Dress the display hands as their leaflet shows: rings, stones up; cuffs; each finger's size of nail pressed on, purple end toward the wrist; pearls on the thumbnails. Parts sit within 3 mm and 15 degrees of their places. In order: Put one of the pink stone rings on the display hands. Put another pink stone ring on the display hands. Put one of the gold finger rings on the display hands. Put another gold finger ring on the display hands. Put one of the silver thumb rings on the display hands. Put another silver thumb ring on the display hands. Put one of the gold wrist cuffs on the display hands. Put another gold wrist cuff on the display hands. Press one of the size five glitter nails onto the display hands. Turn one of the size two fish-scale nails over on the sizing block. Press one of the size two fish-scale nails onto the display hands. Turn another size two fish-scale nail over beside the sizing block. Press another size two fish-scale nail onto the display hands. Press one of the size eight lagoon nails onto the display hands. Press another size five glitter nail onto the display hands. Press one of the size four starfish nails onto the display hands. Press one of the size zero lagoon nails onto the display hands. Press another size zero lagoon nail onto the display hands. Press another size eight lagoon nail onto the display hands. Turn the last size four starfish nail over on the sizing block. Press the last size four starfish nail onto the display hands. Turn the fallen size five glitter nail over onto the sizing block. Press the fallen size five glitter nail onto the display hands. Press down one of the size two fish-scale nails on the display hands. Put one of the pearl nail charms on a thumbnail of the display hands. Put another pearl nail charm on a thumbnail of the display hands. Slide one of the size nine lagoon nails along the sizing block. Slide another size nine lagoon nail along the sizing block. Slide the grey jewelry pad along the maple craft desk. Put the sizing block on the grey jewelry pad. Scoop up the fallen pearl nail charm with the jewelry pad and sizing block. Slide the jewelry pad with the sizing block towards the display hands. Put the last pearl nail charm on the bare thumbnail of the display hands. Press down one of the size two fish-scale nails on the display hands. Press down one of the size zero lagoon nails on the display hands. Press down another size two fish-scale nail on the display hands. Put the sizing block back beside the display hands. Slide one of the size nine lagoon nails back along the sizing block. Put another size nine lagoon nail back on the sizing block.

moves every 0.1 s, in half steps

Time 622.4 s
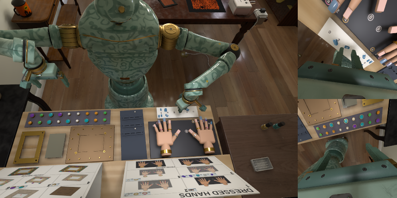C562 R401669353500600501400500494110e339637386 L554718348499600499415499447024e606657399

L498522504500510500500
L498508502
L500502502
L500500500500500500500
hold
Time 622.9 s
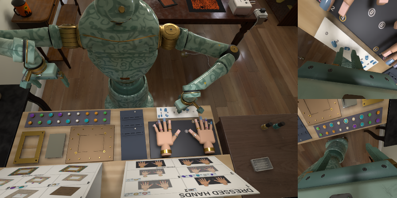C562 R401669353500600501400500494110e339637386 L553721349499600499413499451024e606658399

hold
hold
L500506502
L500512502500502500500
L500518502
L500518500
